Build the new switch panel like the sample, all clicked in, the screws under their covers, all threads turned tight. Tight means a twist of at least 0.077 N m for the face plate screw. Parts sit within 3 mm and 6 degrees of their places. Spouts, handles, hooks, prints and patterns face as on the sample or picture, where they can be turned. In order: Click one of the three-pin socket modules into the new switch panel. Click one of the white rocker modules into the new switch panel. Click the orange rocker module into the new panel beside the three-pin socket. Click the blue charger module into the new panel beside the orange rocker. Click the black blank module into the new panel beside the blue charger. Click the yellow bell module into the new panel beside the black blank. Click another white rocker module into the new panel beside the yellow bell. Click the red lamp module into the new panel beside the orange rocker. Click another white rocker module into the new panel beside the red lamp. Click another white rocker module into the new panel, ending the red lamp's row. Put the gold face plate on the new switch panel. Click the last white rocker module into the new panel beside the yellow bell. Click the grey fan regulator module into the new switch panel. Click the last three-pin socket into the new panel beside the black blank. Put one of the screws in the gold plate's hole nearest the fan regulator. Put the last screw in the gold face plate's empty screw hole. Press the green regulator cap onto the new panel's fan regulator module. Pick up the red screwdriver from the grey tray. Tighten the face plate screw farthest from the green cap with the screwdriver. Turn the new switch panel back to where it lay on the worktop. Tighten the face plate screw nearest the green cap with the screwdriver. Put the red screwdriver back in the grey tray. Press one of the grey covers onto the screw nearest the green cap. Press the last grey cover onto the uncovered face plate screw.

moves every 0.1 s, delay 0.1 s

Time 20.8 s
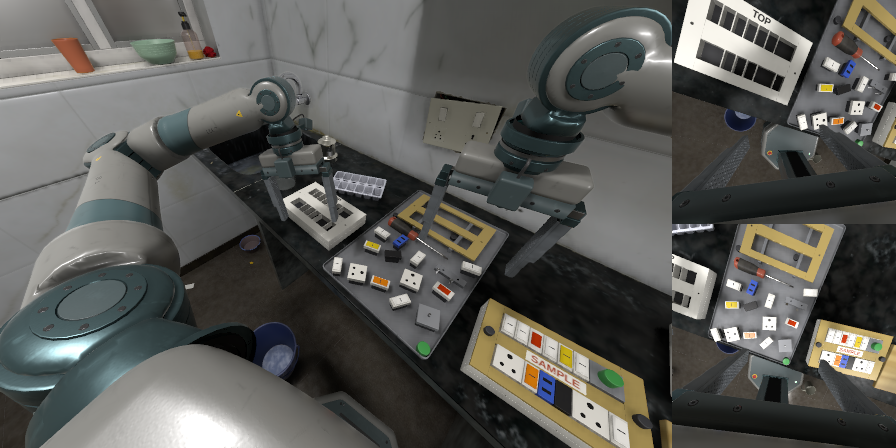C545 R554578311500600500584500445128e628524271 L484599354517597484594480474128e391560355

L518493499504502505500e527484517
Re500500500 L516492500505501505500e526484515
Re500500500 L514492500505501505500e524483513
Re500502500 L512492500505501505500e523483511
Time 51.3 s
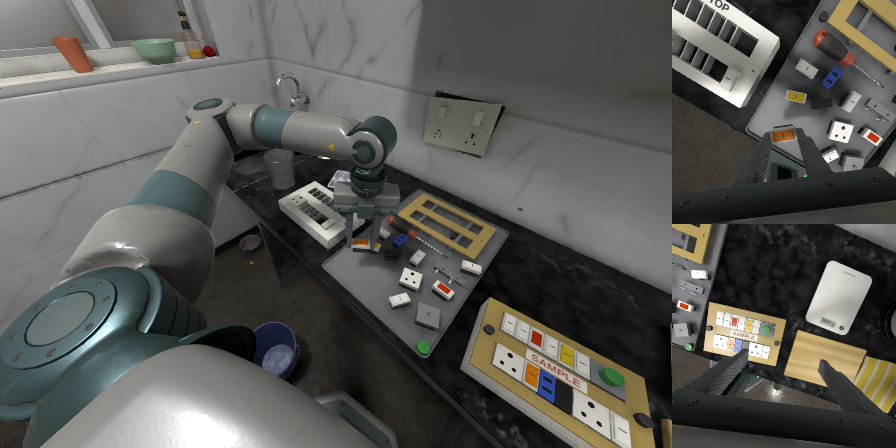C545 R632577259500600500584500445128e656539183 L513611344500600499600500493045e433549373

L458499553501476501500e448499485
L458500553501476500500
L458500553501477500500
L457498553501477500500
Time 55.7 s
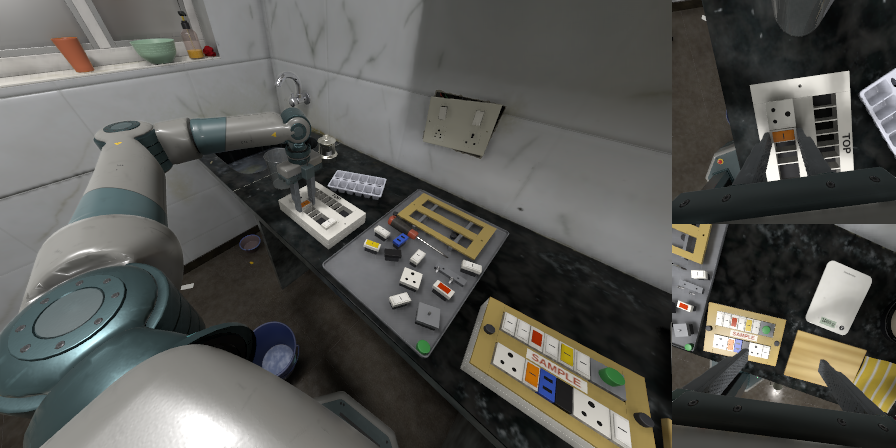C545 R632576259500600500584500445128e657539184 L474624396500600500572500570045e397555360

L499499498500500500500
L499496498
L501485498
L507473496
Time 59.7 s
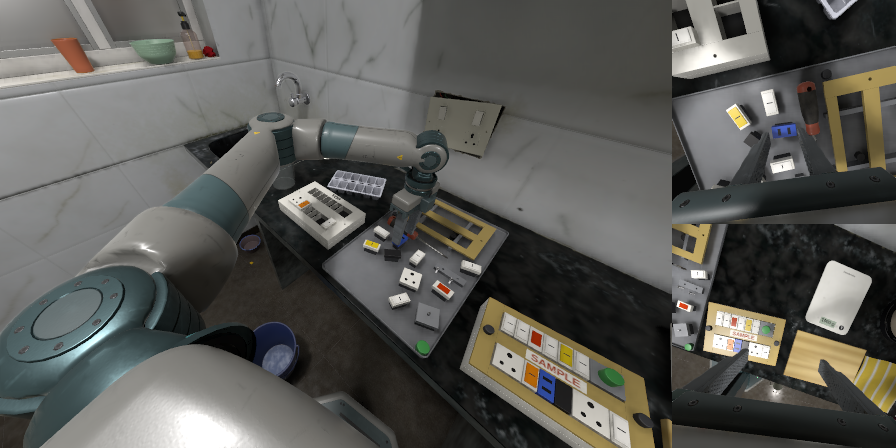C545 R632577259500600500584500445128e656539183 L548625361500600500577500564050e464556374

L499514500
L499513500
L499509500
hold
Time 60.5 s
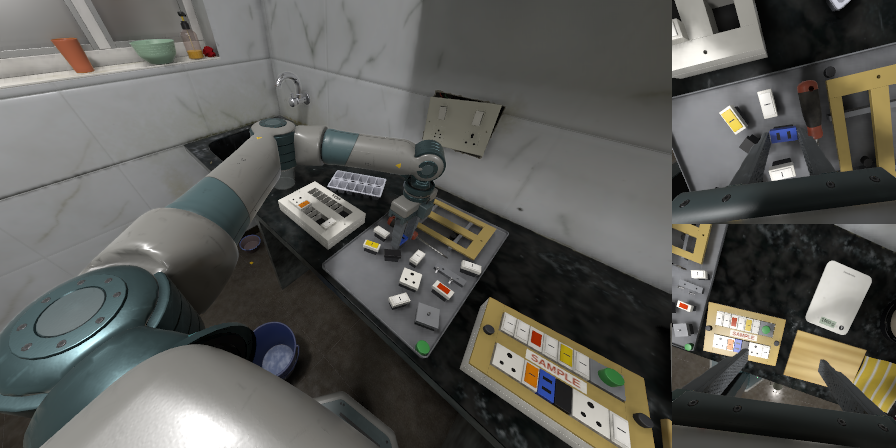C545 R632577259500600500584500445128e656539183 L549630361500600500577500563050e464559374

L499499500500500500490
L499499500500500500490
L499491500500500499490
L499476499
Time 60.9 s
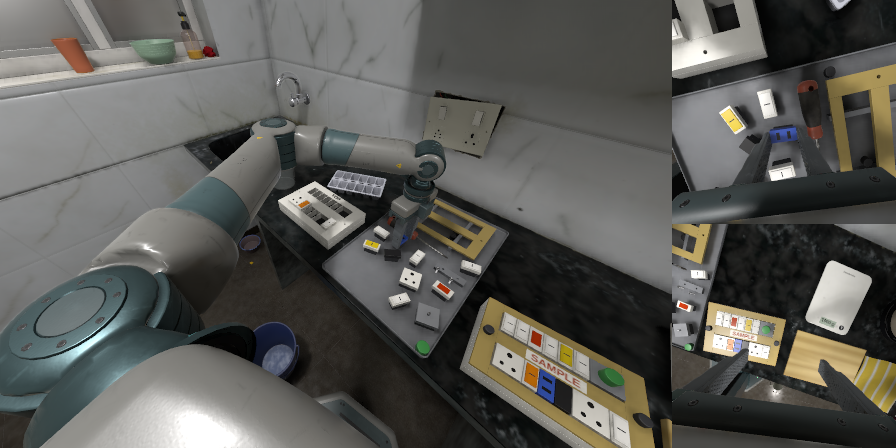C545 R632577259500600500584500445128e656539183 L549630361500600500577500563045e465559374

L495460501
L488450504
L475453510500499501500
L459467517
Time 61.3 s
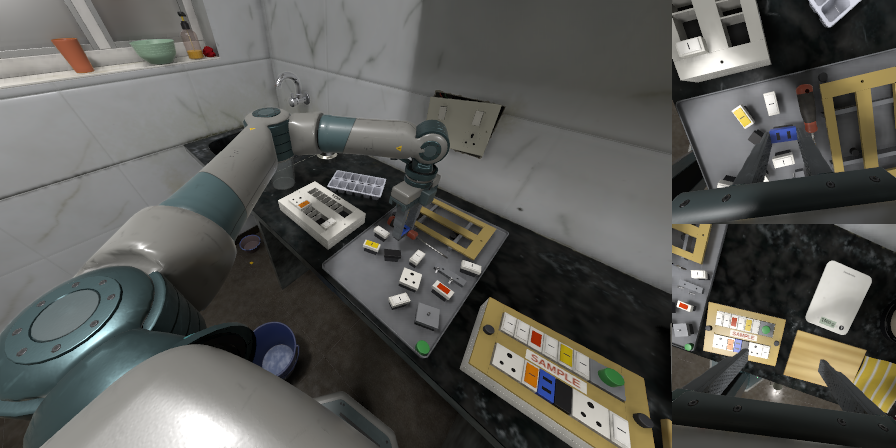C545 R632577259500600500584500445128e656539183 L547617362501600500577499563045e463554374

L446482522499498501500
L438492525499498500500
L436497526500498500500e438498496
L436499526500498500500
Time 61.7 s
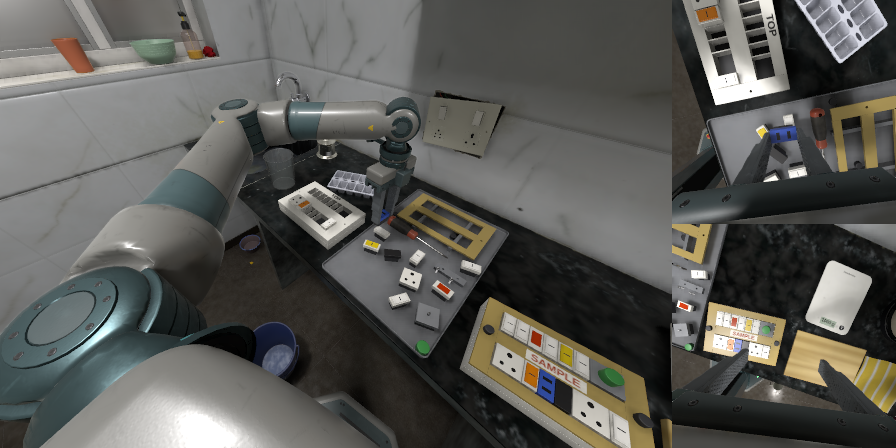C545 R632577259500600500584500445128e656539183 L530611369500600500576500565045e448550374

L436499525
L436498525500498501500
L436499525500498501500
L437500526500498501500
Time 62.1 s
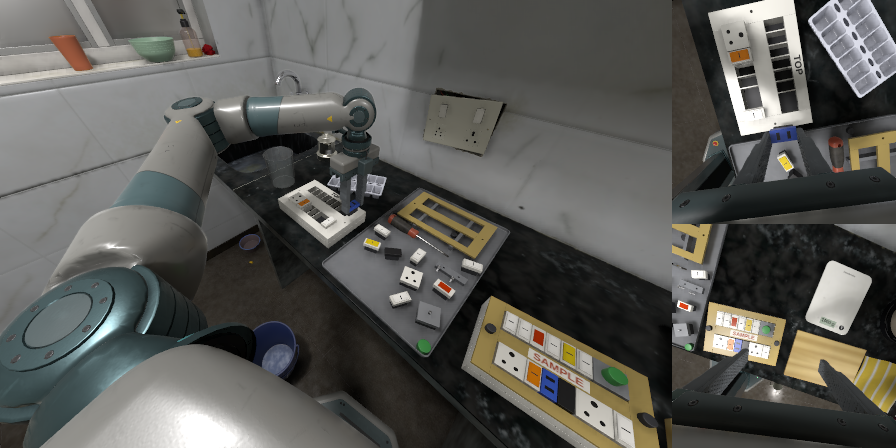C545 R632575259500600500584500445128e656539184 L512609377500600500575500566045e427548372

L437500526500498500500e449502482
L437500526500498500500e451499480
L442504523500498500500
L452511518
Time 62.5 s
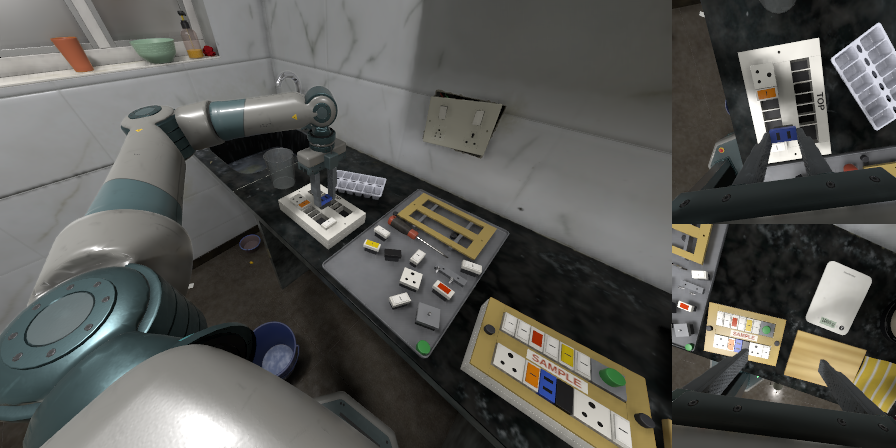C545 R632576259500600500584500445128e657539184 L491610386500600499574500568045e408550365

L467512513
L482509507501499501500
hold
hold
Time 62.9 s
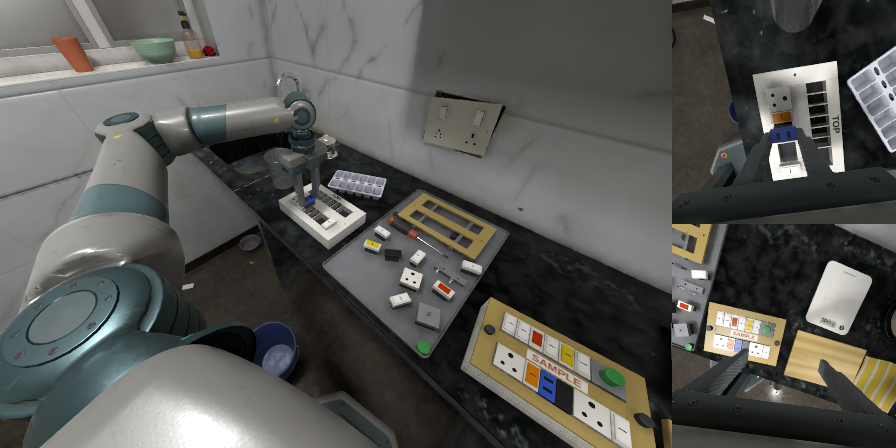C545 R632576259500600500584500445128e657539184 L478615391500600499572500569045e399552361

hold
hold
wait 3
L501498498
hold
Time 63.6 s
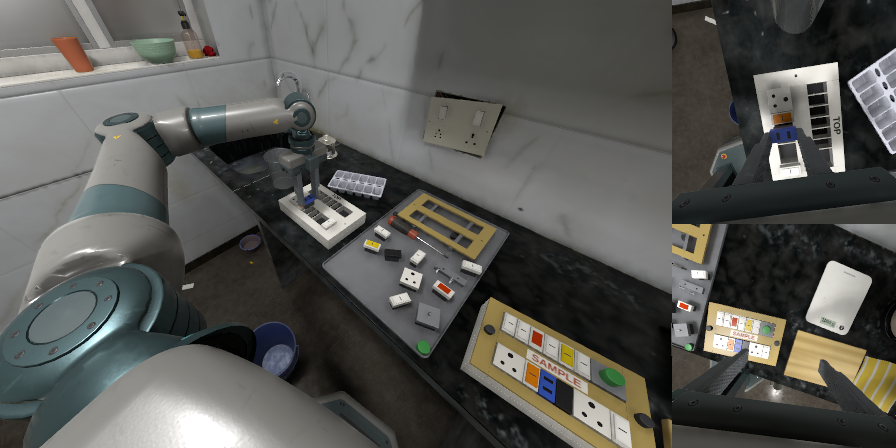C545 R632576259500600500584500445128e657539184 L478615391500600500572500569045e399552361

hold
L500499499
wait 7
L499505499
L499510499500500499500
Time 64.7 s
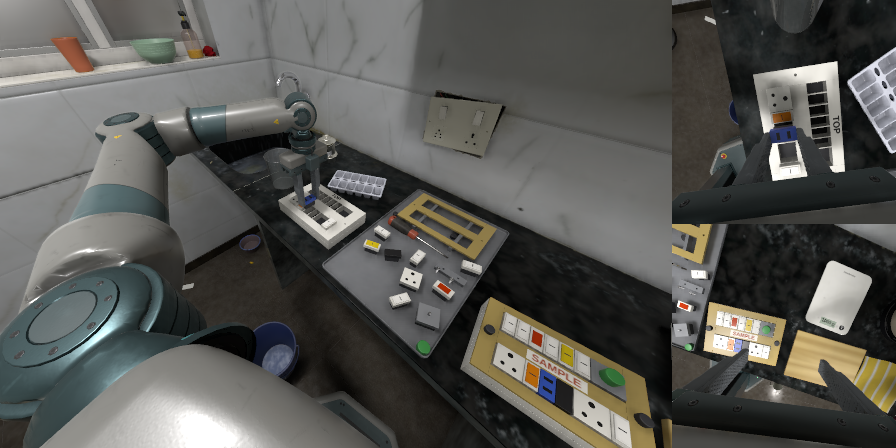C545 R632576259500600500584500445128e657539184 L478614391500600500572500569045e399552361

L499515499
L500516500
L500518500
L500519499
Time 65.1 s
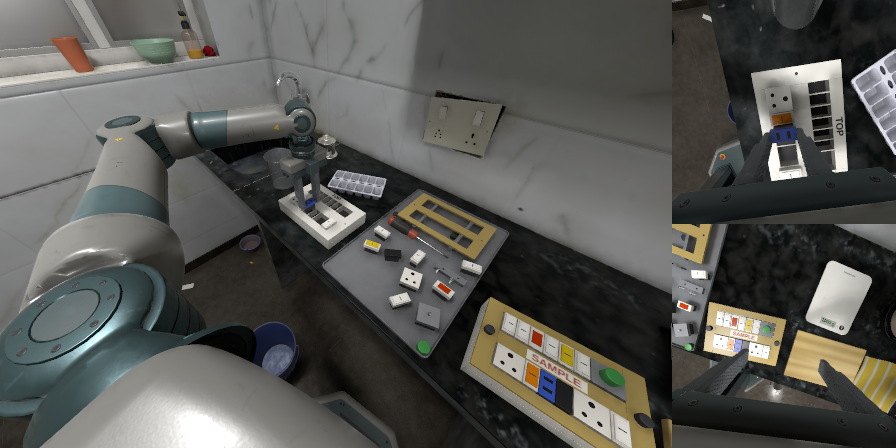C545 R632576259500600500584500445128e657539184 L478618391500600500572500569045e398553361

L500521499
L499523498
L499518499
hold
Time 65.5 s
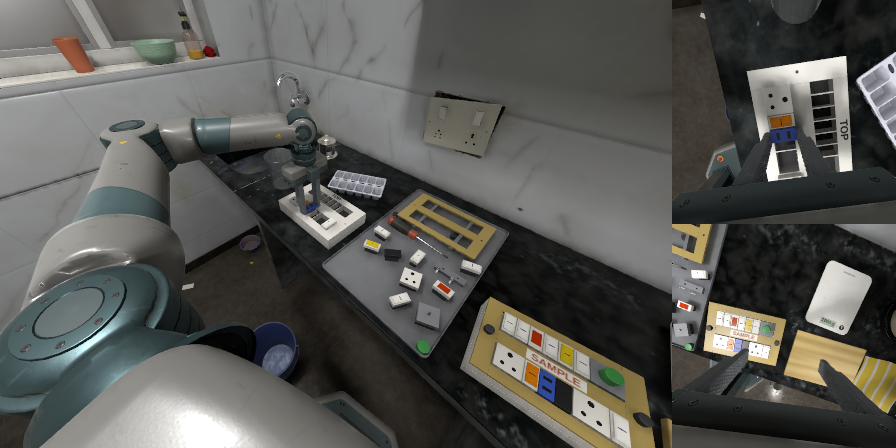C545 R632576259500600500584500445128e657539184 L478623392500600501572499569045e399555361

L499514499
hold
hold
L499507499
L499501499
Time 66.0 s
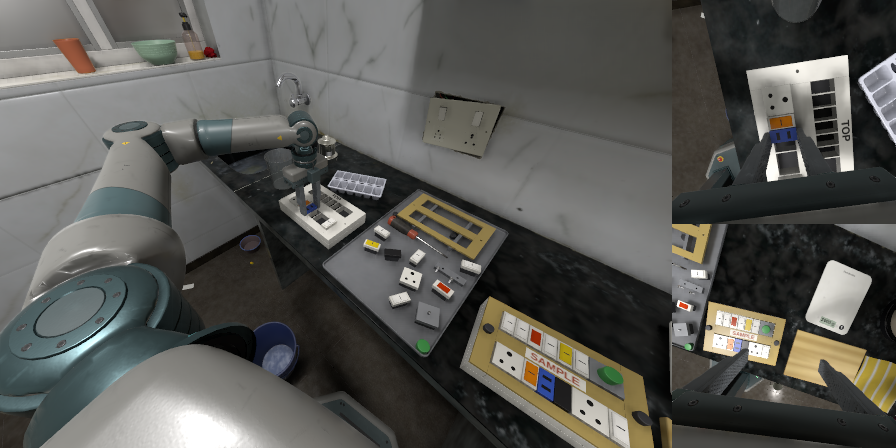C545 R633577260500600500584500445128e657540185 L478624393500600500572500569045e399556362

L499500499
L499500499500500500512
hold
hold
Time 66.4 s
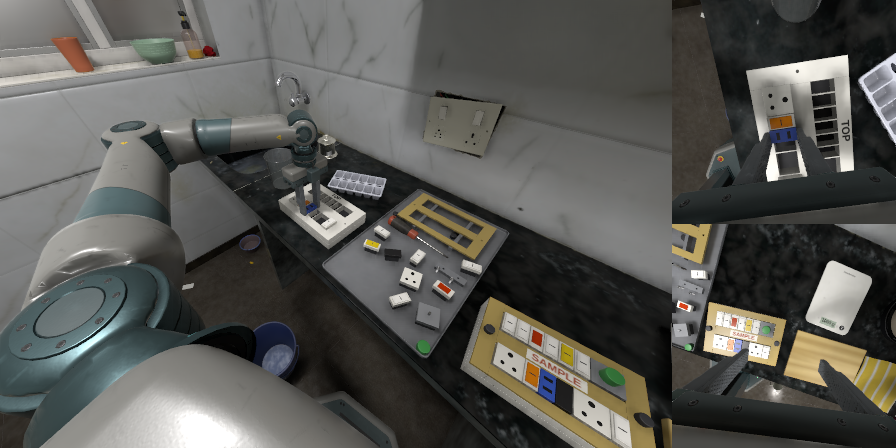C545 R632576259500600500584500445128e657539184 L478624392500600500572500569045e399556361

hold
L499497498
L499490498
L499484499
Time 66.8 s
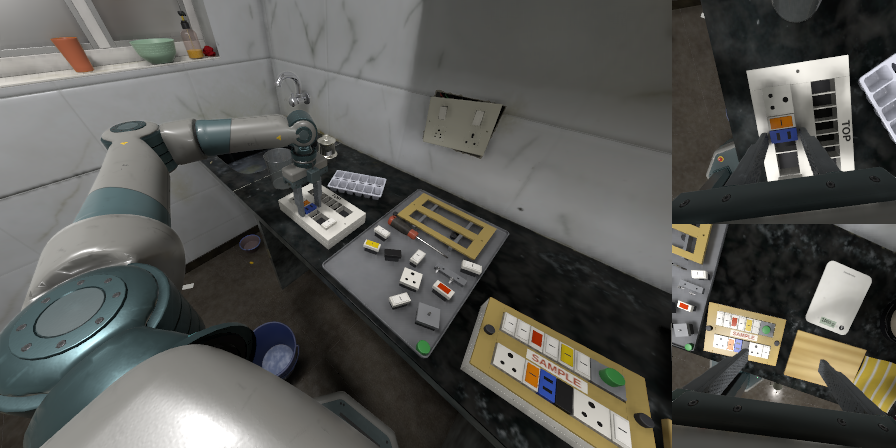C545 R632576259500600500584500445128e657539184 L478624391500600500572500569057e399556361

L498484501
L497490502
L497495502
hold
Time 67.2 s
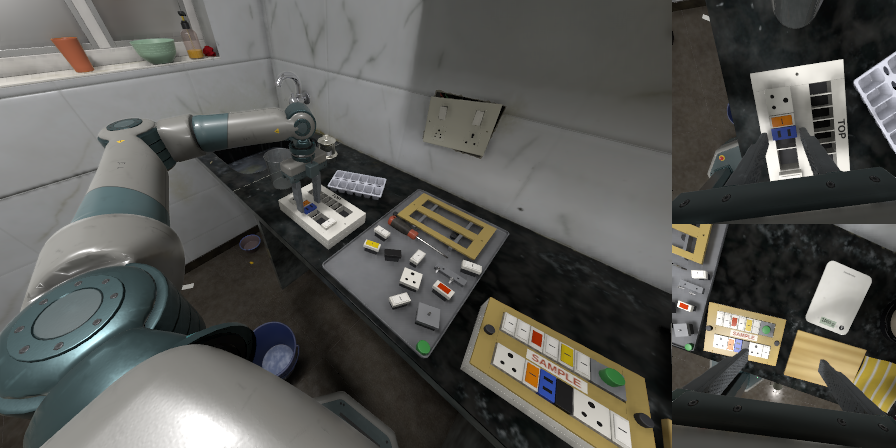C545 R632576259500600500584500445128e657539184 L478620392500600500572500569057e398554360

L499499500
hold
L499499499500500500460
L499499499500500500460
L499499499500500500463
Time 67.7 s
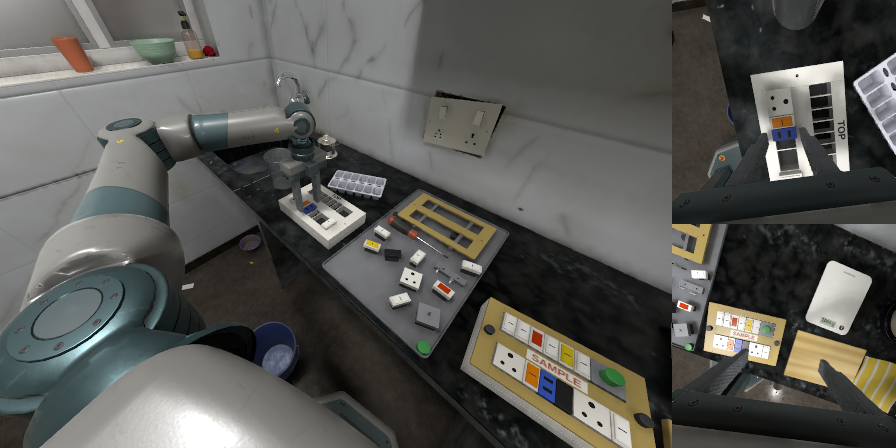C545 R632576259500600500584500445128e657539184 L477620392500600500572500569051e398554360

hold
L500503499
L500508499
L500513499
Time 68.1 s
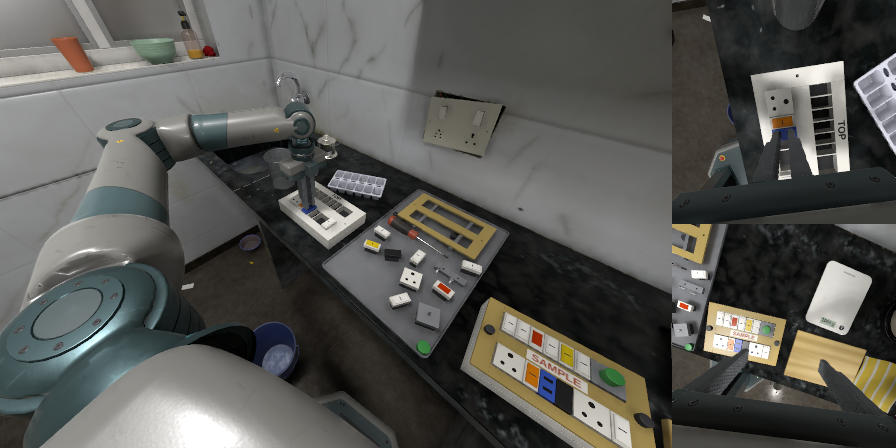C545 R632576259500600500584500445128e657539184 L477620392500600500572500569014e398554360

L500516500
L500517500
L499522500e502505501
L499525500e502504501
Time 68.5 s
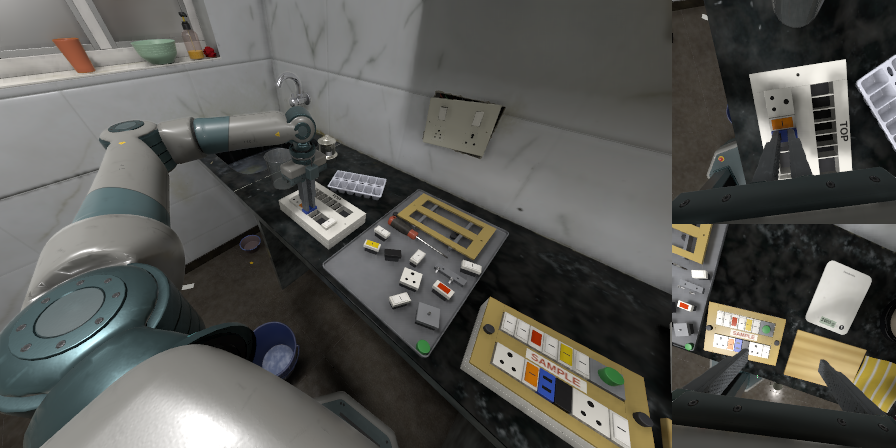C545 R632576259500600500584500445128e657539185 L477622393500600500572500569014e398556361

Le500504500
hold
hold
hold
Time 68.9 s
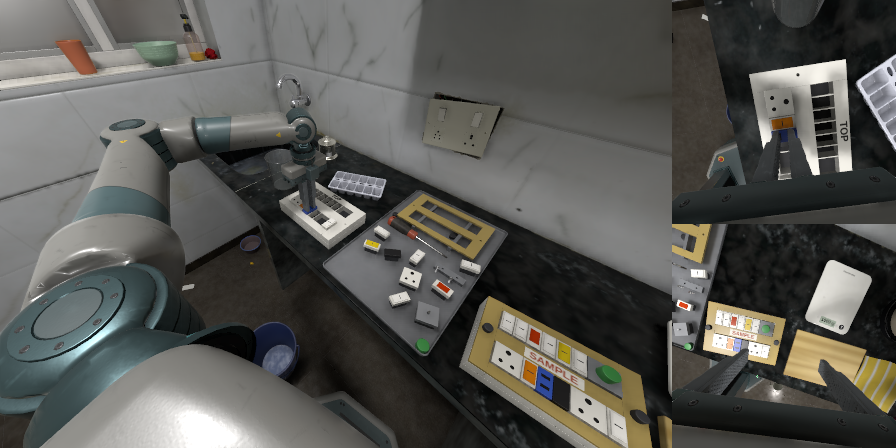C545 R633577260500600500584500445128e657540186 L477623394500600500572500569014e399555363

L499511500
L500497499
L502483498500503500500
L508472494500506500536
L524470481500512499500
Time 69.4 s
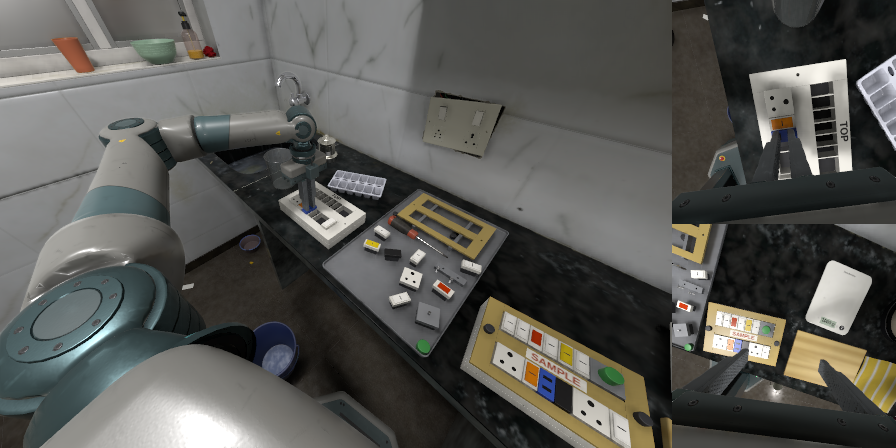C545 R633577260500600500584500445128e657540185 L477622393499600500572501569014e399554361

L540479468500518500500
L553491461500521500500
L558497459500522500500e548498521
L559500458500522500500e550497520
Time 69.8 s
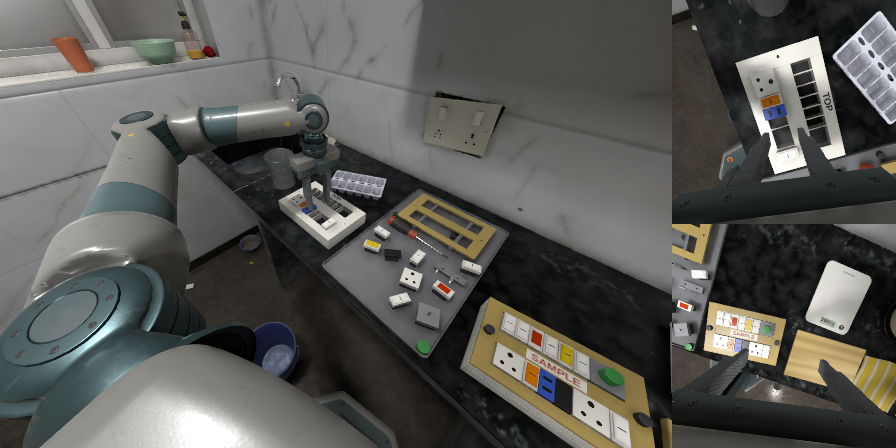C545 R632576259500600500584500445128e657539184 L488614385500600500583500555050e406552365

L559499457500523500500e554496519
L558499456500523500500
L559498457499523499500
L559500457499523499500
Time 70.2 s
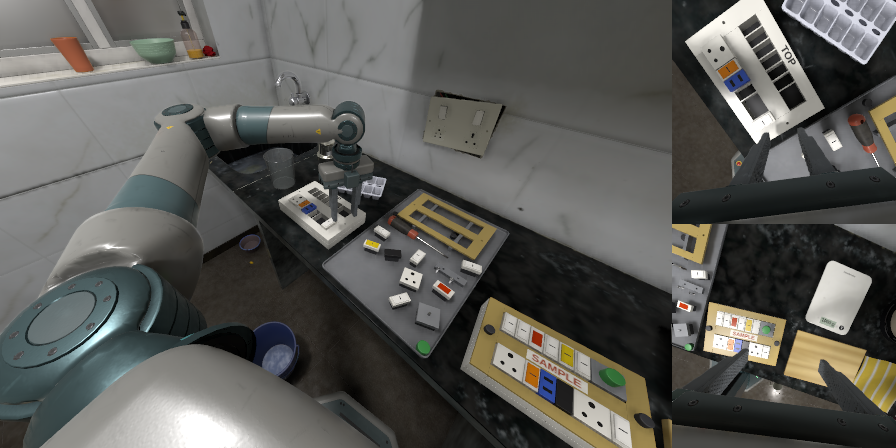C545 R632576259500600500584500445128e657539184 L508614370499600500595501532050e424551371

L559502458499523499500
L557507459500523500500
L554514461500522500500e564506503
L542524469500518499500
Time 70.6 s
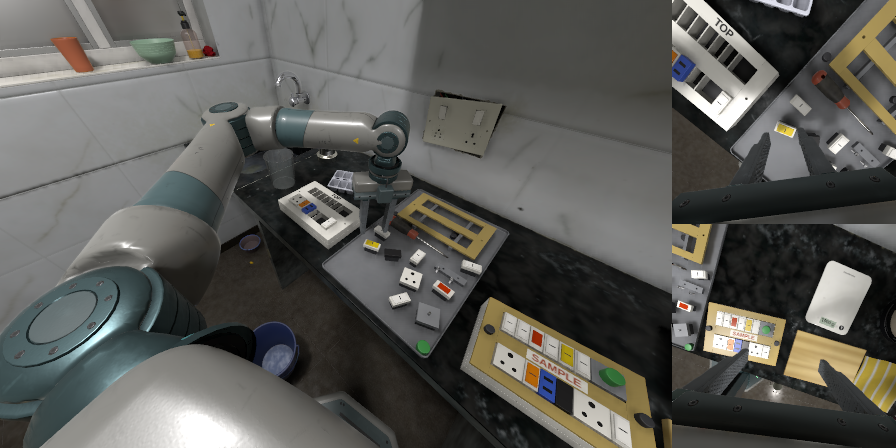C545 R632576259500600500584500445128e656539184 L528614357499600500600501506050e445551374

L527531479500513499500
L513525489
hold
L501504498500501499500
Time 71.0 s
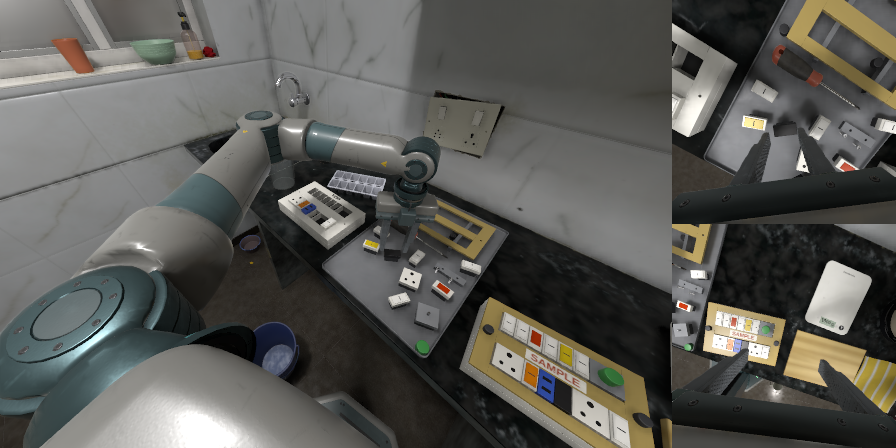C545 R632577259500600500584500445128e656539184 L539623348499600500599501488050e458556374

hold
hold
hold
hold
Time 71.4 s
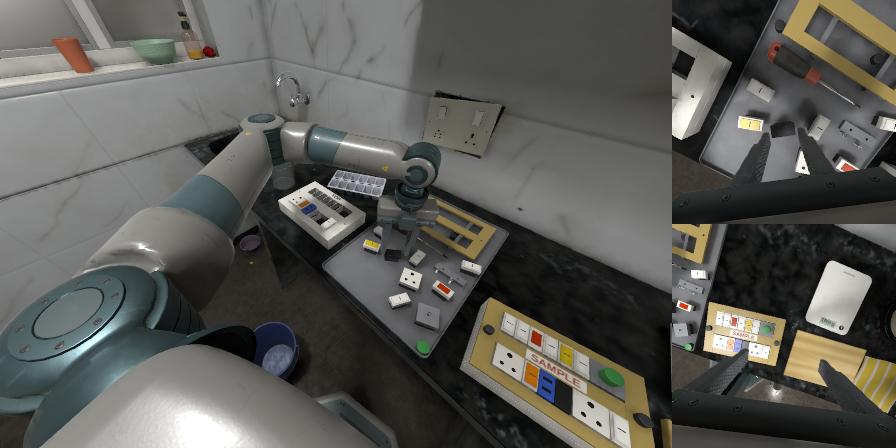C545 R632577259500600500584500445128e656539184 L540625348500600500599500487050e459557374

L498499501
L497499501
hold
hold
hold
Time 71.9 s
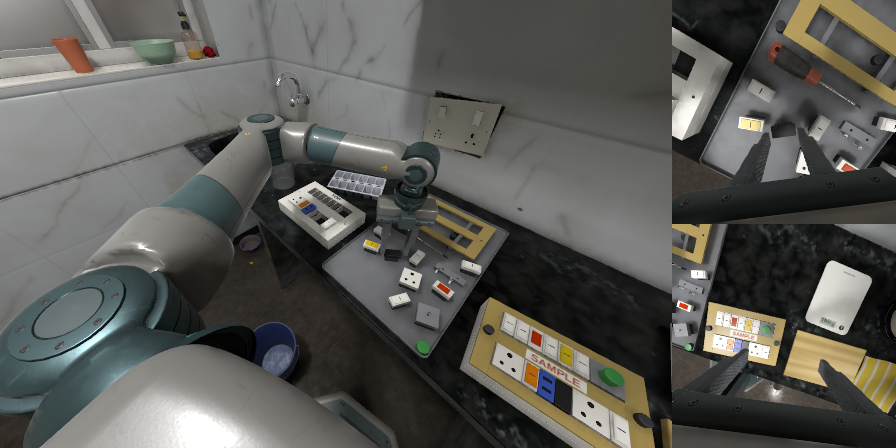C545 R632577259500600500584500445128e656539184 L540625348500600500599500487050e459557374

L499500500
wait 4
L499504500
L499509500
L499513499
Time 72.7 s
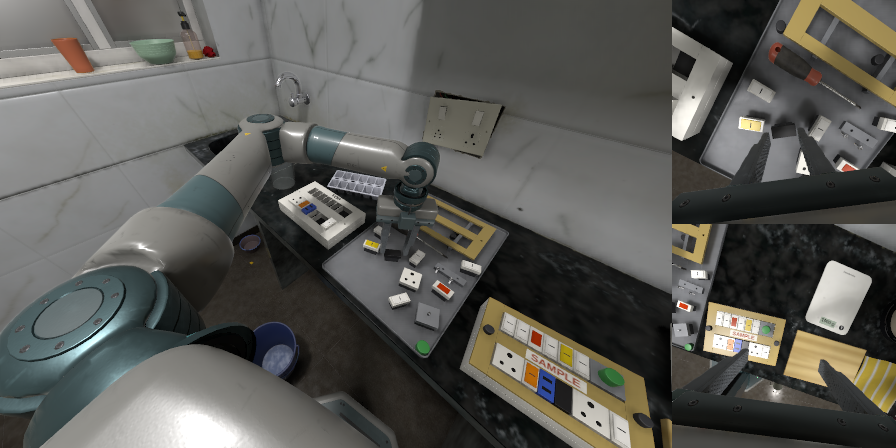C545 R632577259500600500584500445128e656539184 L540625348500600500599500487050e459557374

L498513499
L498509499
hold
hold
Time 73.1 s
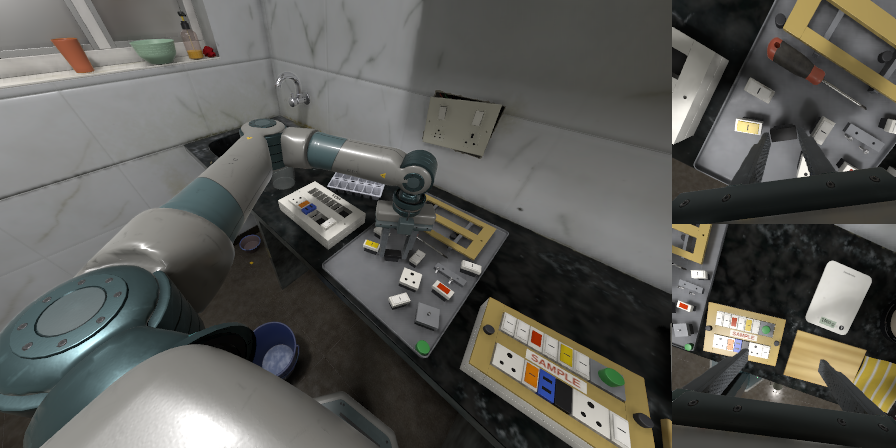C545 R632577259500600500584500445128e656539183 L540629348500600500599500487050e459560374

hold
L499499500500500500460
L499499500500500500460
L499499500500500500460
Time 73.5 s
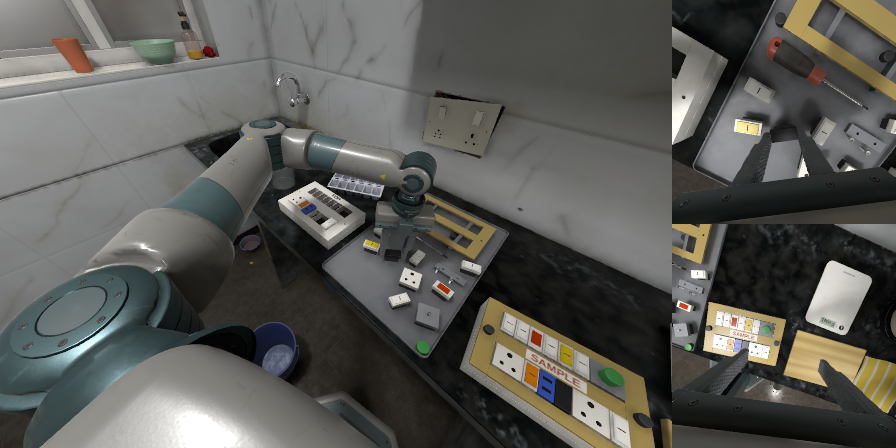C545 R632577259500600500584500445128e656539184 L539629348500600500599500487045e459560374

L499499500500500500490
L499491500500500500490
L499475500500500500490
L495459502500497500500
L487450507500492500500
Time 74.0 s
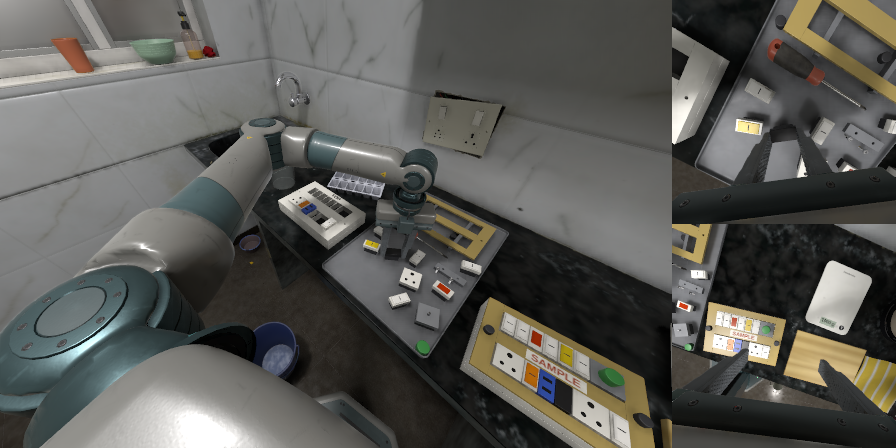C545 R632577259500600500584500445128e656539183 L540627348500600500599500487045e459558374

L474454515500487500500
L459469525500482500500
L448483533499478500500e441492498
L442493538500476500500e436496495
